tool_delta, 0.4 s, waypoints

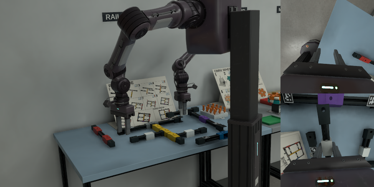R 226 519 1814, 0 100 0, 44 0 -90, 30. L -100 451 1326, 0 100 0, -70 0 72, 44. Base. Camera 602, -1 21 98, 100 6 0

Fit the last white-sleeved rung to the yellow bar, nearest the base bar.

R454505543500500500470 L500500500 B500500500
